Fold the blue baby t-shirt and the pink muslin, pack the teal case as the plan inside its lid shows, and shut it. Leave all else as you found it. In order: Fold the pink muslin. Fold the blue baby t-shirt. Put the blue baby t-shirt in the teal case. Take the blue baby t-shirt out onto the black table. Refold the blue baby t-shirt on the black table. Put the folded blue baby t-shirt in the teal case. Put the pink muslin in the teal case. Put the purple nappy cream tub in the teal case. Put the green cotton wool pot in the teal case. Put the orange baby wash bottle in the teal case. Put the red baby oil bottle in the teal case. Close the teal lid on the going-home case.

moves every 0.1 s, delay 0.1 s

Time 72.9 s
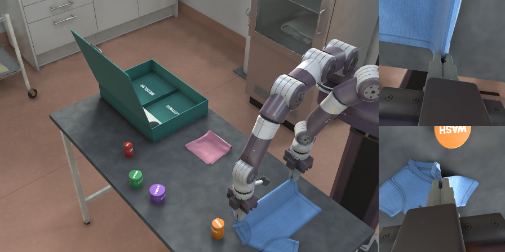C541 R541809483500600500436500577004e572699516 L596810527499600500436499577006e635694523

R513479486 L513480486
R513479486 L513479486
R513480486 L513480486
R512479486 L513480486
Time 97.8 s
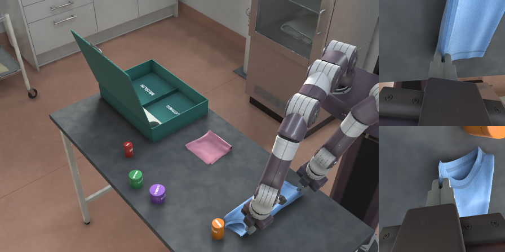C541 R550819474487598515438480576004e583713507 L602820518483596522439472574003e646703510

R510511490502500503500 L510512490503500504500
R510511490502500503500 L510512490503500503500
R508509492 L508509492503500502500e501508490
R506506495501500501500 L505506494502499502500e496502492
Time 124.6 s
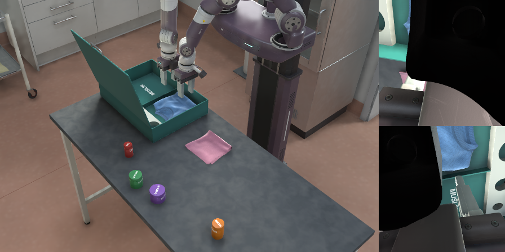C541 R472793659497600498423496436045e484667670 L492795637497600498577504564045e533679641

R496494495 L496493495
L499497498
hold
hold
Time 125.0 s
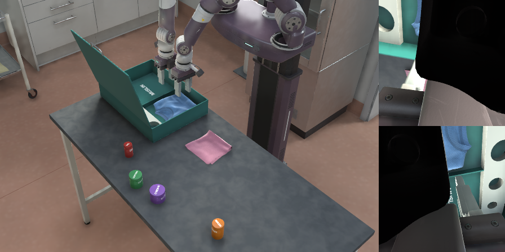C541 R470792657497600498423496436045e484666670 L490793635497600498577504564045e533678640

hold
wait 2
L500500501
hold
L501499501
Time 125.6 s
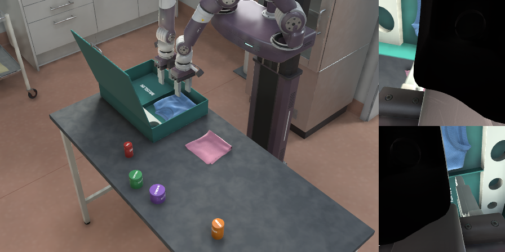C541 R471792657497600498423496436045e484666670 L490793636497600497577504564045e532679640

hold
hold
R498504497 L498505497
R493511493500500499495 L493511493501500500496
R489518489501500499500 L488518489
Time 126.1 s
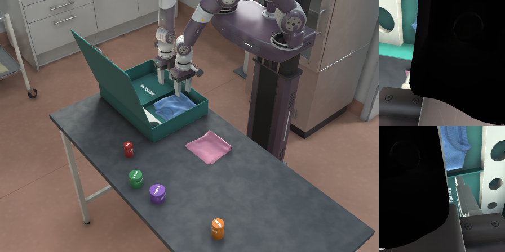C541 R470793657497600498423496436042e483669669 L489795635497600498577504564045e531681639

R486522487 L485522487501500499496
R485523487501500500500 L485523486
R485523487500500499495 L484523487500500500497
R486523487500500499500 L484523487500500500500
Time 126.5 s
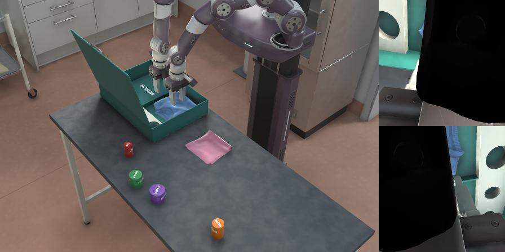C541 R463803651499600500423499436035e479680666 L482804629499600499577501564035e526693635

R486522487 L485523487501500500500
R489518489501500500500 L488518489
R492512492 L492512492
R497506496 L497505496
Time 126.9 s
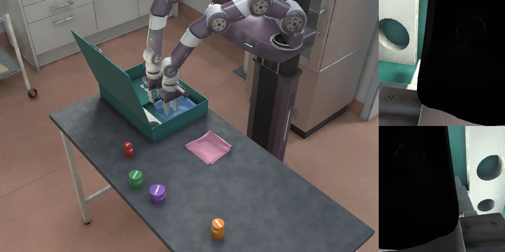C541 R458812646501600501423501436035e477690664 L476813624500600500577500564035e523704632

L500501499
L501499501500500500500
hold
L501499500
